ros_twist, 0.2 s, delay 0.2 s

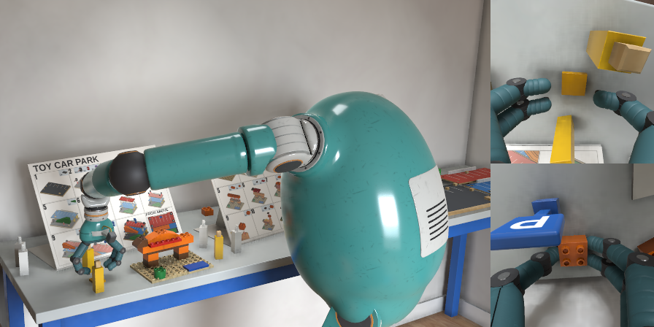R 514 -582 21, 6 -3 -100, 40 92 0, 28, tips 0 -22 145, 12 23 147, -12 23 147. L 521 355 28, 0 0 -100, 24 97 0, 43, tips 0 30 129, 12 -29 130, -12 -30 130. Base. Camera -663 1362 714, 57 -79 -25, -81 -59 3

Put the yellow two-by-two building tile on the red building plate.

right_twist: {linear: {x: 0.000, y: 0.000, z: 0.000}, angular: {x: 0.00, y: 0.00, z: 0.00}}
right_gripper: {position: 0.013}
right_thumb: {thumb_x: 0.000, thumb_y: 0.000, thumb_z: 0.000}
right_index: {index_x: 0.000, index_y: 0.000, index_z: 0.000}
right_middle: {middle_x: 0.000, middle_y: 0.000, middle_z: 0.000}
left_twist: {linear: {x: 0.003, y: 0.002, z: -0.038}, angular: {x: 0.00, y: 0.00, z: 0.00}}
left_gripper: {position: 0.043}
left_thumb: {thumb_x: 0.000, thumb_y: 0.000, thumb_z: 0.000}
left_index: {index_x: 0.000, index_y: 0.000, index_z: 0.000}
left_middle: {middle_x: 0.000, middle_y: 0.000, middle_z: 0.000}
cmd_vel: {linear: {x: 0.000, y: 0.000}, angular: {z: 0.00}}
